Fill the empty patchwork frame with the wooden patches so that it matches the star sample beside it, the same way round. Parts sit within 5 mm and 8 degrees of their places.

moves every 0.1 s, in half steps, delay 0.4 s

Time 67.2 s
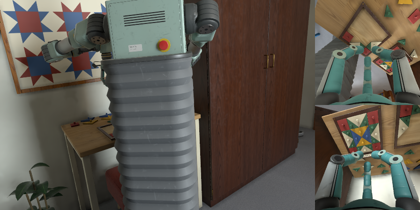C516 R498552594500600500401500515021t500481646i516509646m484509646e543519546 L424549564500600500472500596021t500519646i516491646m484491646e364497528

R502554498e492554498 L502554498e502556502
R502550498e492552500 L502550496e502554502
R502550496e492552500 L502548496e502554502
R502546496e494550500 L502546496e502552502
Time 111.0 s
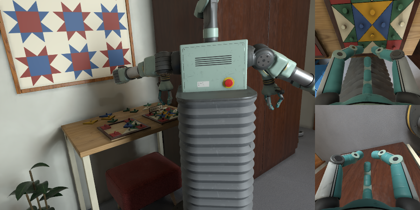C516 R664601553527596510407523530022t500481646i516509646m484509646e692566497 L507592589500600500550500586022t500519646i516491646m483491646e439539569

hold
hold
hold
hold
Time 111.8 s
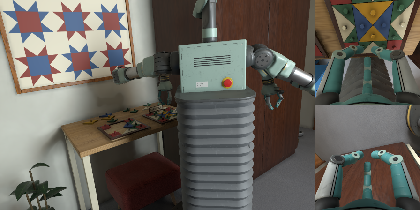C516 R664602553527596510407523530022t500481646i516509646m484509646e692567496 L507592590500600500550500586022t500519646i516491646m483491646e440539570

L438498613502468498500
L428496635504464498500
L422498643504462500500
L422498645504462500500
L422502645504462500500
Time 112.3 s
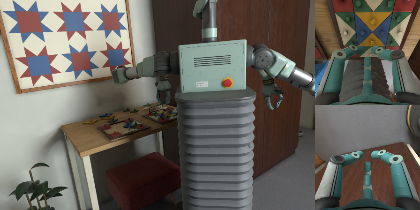C516 R664602553527596510407523530022t500481646i516509646m484509646e692567496 L504592596500600500544500590022t500519646i516491646m483491646e439539569

L424514647504462500500
L426528643504462502500
L430538633504464502500
L436540619504468502500
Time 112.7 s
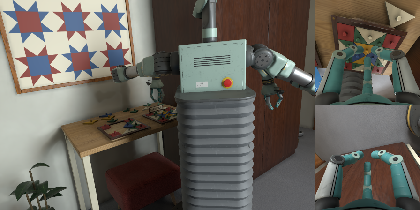C516 R664602553527596510407523530022t500481646i516509646m484509646e692567496 L491592620501600501524499597022t500519646i516491646m483491646e440537570

L446538601506474502500
L459532579504480502500
L473522554504486502500
L488512528
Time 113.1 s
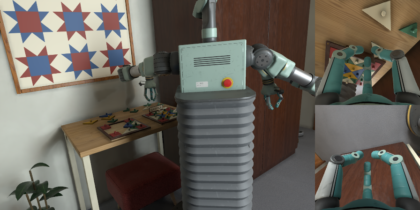C516 R664602553527596510407523530022t500481646i516509646m484509646e692567496 L479596644500600502502498600022t500519646i516491646m483491646e449537578

hold
hold
hold
hold
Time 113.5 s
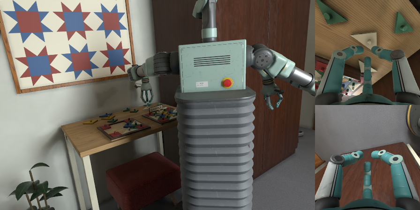C516 R664602553527596510407523530022t500481646i516509646m484509646e692567496 L470603660500600504488496599022t500519646i516491646m483491646e464539587

hold
hold
hold
hold
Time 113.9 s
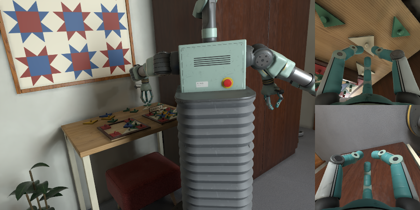C516 R664602553527596510407523530022t500481646i516509646m484509646e692567496 L470603661499600505487495599022t500519646i516491646m483491646e464539588

L500514496
L498530496
L500544496
L498544498t500496500i497502500m503502500
L500536498i496502500m504502500
L500524498t500496500i496502500
L500512498t500496500i496503500m504502500
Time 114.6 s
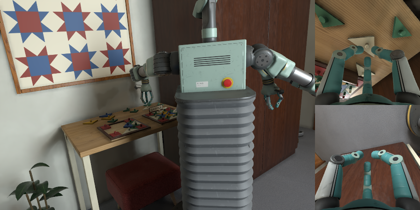C516 R664602553527596510407523530022t500481646i516509646m484509646e692567496 L470605661499600505487495599022t500519646i516491646m483491646e465540588

Lt500496500i496503500m504502500
Lt500496500i495503500m504502500
L500494496t500499499i498501498m501501499
L500480496t500496498i494503496m506503497
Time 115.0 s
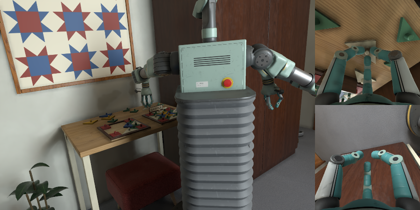C516 R664602553527596510407523530022t500481646i516509646m484509646e692567496 L470612661499600504487495599014t500515646i513492647m487492646e467543588

L500464496t500493496i490506494m510505494
L494444484500502500500t500492496i489506494m511506494
L486438468500506500500
L471444436500516500500
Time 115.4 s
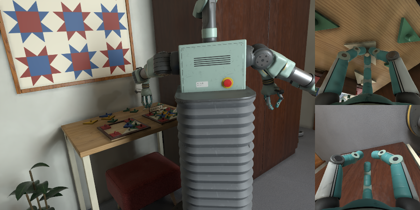C516 R664602553527596510407523530022t500481646i516509646m484509646e692567496 L470613661499600505487495599010t500512647i511494647m488493647e468544588

L457458407500528500500
L444474379500540500500e371494402
L438488363500548498500e374496386
L436494355498554498500e384490378
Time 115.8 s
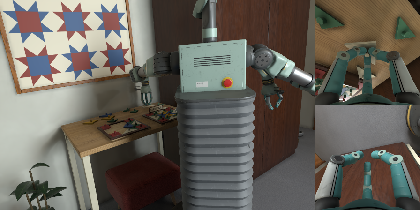C516 R664602553526596510407523530022t500481646i516509646m484509646e692567496 L469605658499600505489495599008t500511646i510494646m489494646e458539584

L436496351498556500500
L436496353498556500500
L436496353498554500500
L434496353498554498500
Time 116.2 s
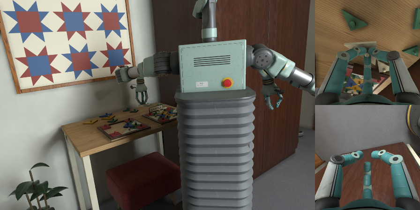C516 R664602553527596510407523530022t500481646i516509646m484509646e692567496 L461601642499600505508495600008t500511646i510494646m489494646e441538571

L434496351498554498500
L434498353500556500500
L434498353500556500500
L434496353500556500500
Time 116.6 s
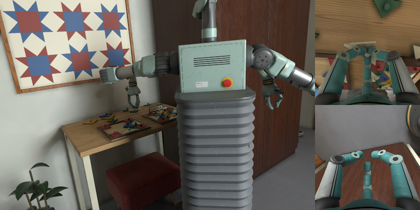C516 R664602553527596510407523530022t500481646i516509646m484509646e692567496 L450601617501600505539495592008t500511646i510494646m489494646e424534549

L434496353498554500500
L436498353498554500500e498424380
L436502353498554500500e508428388
L438506357500554500500e514438392
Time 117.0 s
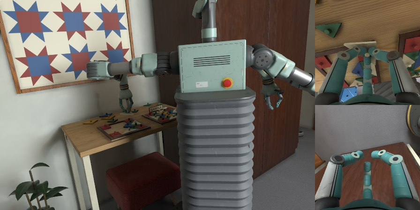C516 R664602553527596510407523530022t500481646i516509646m484509646e692567497 L437601590502600504569495572008t500511646i510494646m489494646e414520520

L440508363500552500500e519442404
L450508385500542500500e517460424
L461508413500530500500
L477504448
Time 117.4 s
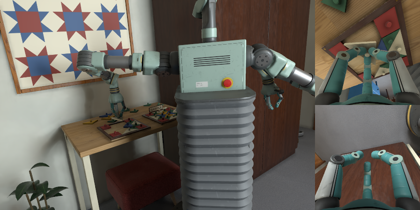C516 R664602553527596510407523530022t500481646i516509646m484509646e692567497 L426601565503600503588496547008t500511646i510494646m489494646e415507501

L488502474498508500500
hold
hold
hold
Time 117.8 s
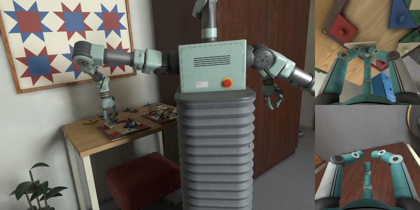C516 R664601553527596510407523530022t500481646i516509646m484509646e691567497 L419603548504600502596496526008t500511646i510494646m489494646e417502491

L502508500500496500500
L502520502500494500500
L502530502
L502530502
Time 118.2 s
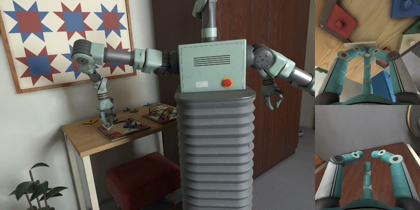C516 R664602553527596510407523530022t500481646i516509646m484509646e691567497 L417603545504600501597496523008t500511646i510494646m489494646e417501489

L502524500
L502518500
L500512498
L498510498
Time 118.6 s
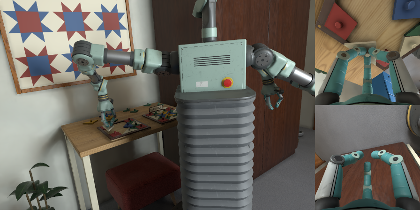C516 R664602553527596510407523530022t500481646i516509646m484509646e691567497 L417607545504600501597496525008t500511646i510494646m489494646e416503492

L498506498m510507494
L500504498
hold
hold
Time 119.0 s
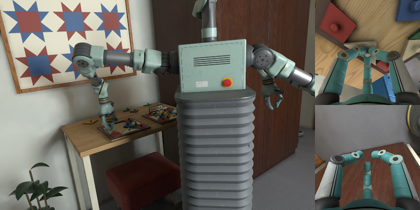C516 R664602553527596510407523530022t500481646i516509646m484509646e691567497 L417610546504600501597496526008t500511646i510494646m489494646e416504493

hold
Lt500494497i492504496m508505495
L500496498t500498499i497501499m503502499
Lt500501500i501500500m499500500
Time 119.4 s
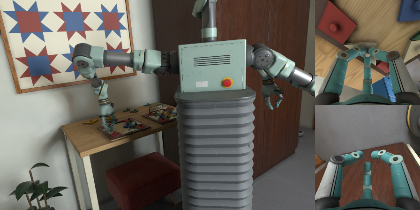C516 R664602553527596510407523530022t500481646i516509646m484509646e691567497 L417612546504600501597496526007t500511646i510494646m489494646e416505494

Lt500502500i502499500m498499500
Lt500503500i503498500m497498500
Lt500504500i503498500m496498500
Lt500504500i504498500m497498500
Lt500503500i503498500
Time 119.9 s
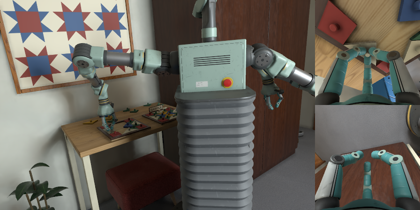C516 R664602553527596510407523530022t500481646i516509646m484509646e691567497 L417612546504600501597496525010t500513646i511494647m488494647e416505494

Lt500502500m499499500
hold
hold
L502480500
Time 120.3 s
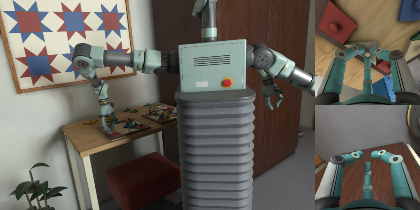C516 R664602553527596510407523530022t500481646i516509646m484509646e691567497 L417612546504600501597496526019t500517646i515492647m484492646e416505494

L500464506
L498446532
L495442564500500502500
L492452602e489522556
L490468628500500504500e485544582
